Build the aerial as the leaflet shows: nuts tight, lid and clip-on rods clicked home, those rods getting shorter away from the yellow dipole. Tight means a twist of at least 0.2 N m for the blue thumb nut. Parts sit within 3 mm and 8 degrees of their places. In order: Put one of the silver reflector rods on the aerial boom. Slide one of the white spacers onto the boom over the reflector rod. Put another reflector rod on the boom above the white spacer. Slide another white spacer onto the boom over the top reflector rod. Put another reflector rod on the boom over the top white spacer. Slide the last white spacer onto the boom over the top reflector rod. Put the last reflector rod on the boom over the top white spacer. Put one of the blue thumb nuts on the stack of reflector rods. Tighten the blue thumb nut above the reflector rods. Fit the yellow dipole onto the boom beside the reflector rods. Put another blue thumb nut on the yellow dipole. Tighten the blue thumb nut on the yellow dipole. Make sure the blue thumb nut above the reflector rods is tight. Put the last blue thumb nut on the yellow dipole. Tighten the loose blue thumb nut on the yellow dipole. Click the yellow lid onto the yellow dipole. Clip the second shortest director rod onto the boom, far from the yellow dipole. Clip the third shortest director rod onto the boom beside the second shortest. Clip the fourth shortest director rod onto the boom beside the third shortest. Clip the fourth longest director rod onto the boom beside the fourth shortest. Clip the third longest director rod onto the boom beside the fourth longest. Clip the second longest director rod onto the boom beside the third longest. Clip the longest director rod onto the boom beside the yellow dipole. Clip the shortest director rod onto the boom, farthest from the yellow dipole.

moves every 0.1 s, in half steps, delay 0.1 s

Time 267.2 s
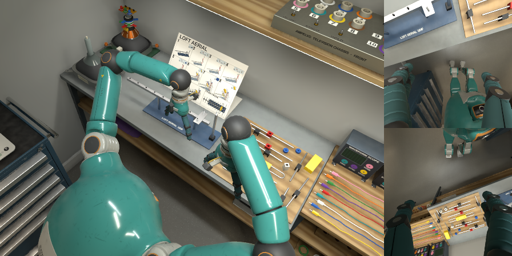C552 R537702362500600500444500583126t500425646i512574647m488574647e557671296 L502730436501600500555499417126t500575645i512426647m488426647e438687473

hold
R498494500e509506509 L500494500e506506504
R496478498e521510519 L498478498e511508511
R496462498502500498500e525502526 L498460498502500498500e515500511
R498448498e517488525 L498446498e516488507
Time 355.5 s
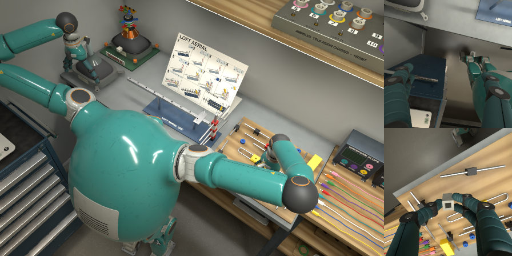C552 R589765403501600501455500589015t500484645i512515646m488516646e580673335 L400713484500600501589500454126t500575645i512426647m488426647e338672445

R445454577500538500500
R445454575502538502500
R445454575502540502500
R445454575502540500500
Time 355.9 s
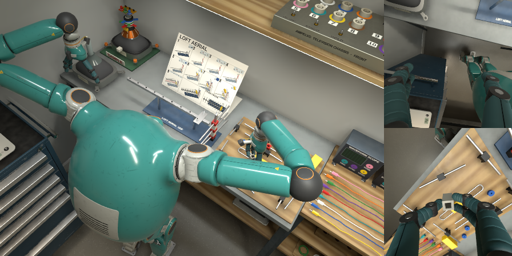C552 R577755419501600501482499598015t500484645i512515646m488516646e588678346 L400713484500600501589500454126t500575645i512426647m488426647e338672445

R445454577500538500500
R445454577500538500500e526516600
R443454575502538500500e516510601
R443454575502538500500e508504603
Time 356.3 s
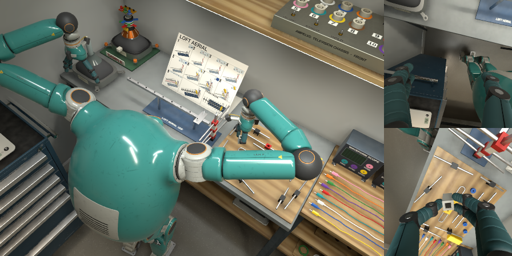C552 R565745436502600501510499599015t500484645i512515646m488516646e595683365 L400713484500600501589500454126t500575645i512426647m488426647e338672445

R445456575500538500500e499502608
R445454575500538500500e490492606
R445456575502538500500
R450460569502536500500
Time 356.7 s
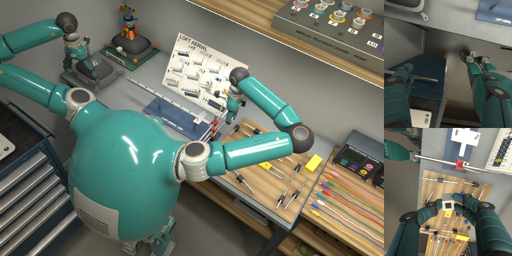C552 R553735452503600501538498593015t500484645i512515646m488516646e595683388 L400713484500600501589500454126t500575645i512426647m488426647e338672445

R454460561502532500500
R465470548500526500500
R476480533500518500500
R489490517
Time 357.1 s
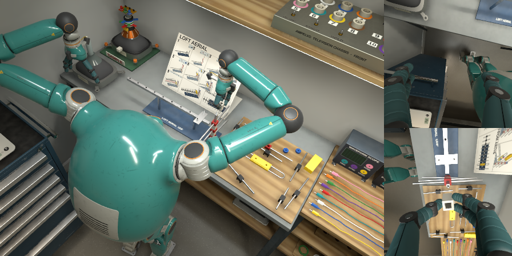C552 R544727464503600500557498582015t500484645i512515646m488516646e589680405 L400713484500600501589500454126t500575645i512426647m488426647e338672445

hold
hold
hold
R498518500
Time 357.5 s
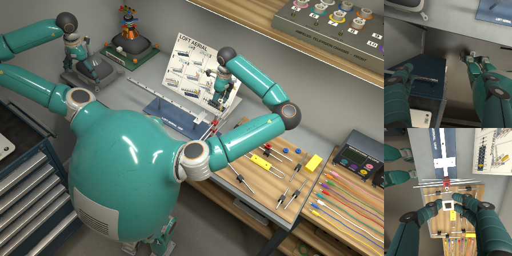C552 R544727465503600501559498581015t500484645i512515646m488516646e588680408 L400713484500600501589500454126t500575645i512426647m488426647e338672445

R496534500
R496538500
R496536500
R496534502
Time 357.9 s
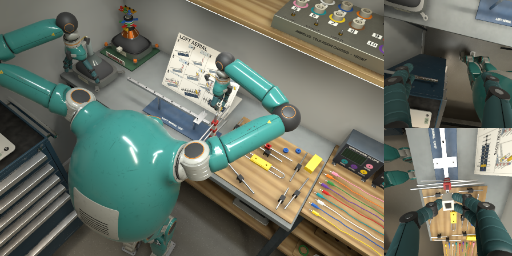C552 R543733465503600501559498581015t500484645i512515646m488516646e589682408 L400713484500600501589500454126t500575645i512426647m488426647e338672445

R498532500
R500526500
R500524500
R500522500
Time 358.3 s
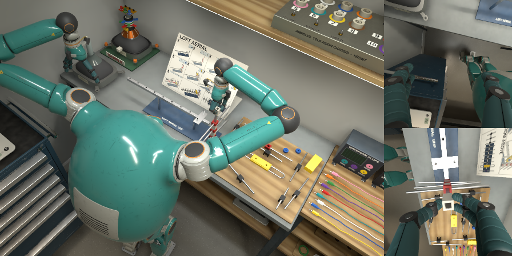C552 R543740466503600501558498581015t500484645i512515646m488516646e589686409 L400713484500600501589500454126t500575645i512426647m488426647e338672445

R500518500
R500510500
R500504500
hold
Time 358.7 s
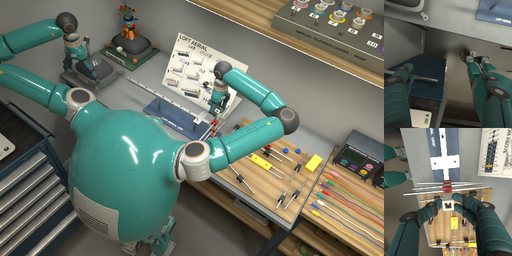C552 R543743466503600501558498581015t500484645i512515646m488516646e590687409 L400713484500600501589500454126t500575645i512426647m488426647e338672445

hold
R500512500t500512495i500489496m500489495
R500526500t500515494i500487496m500487495
R500536500t500516493i500487495m500486494
R500538500t500517493i500487495
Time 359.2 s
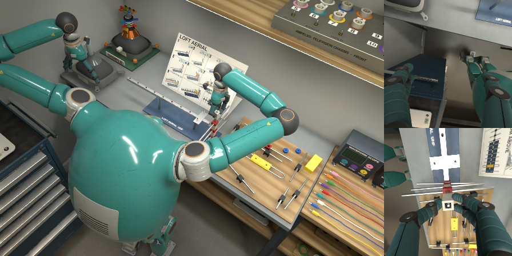C552 R543746466503600501558498581015t500484645i512515646m488516645e590689409 L400713484500600501589500454126t500575645i512426647m488426647e338672445

R500532498m500487495e500508500
R500524498t500516493
R500514500
hold
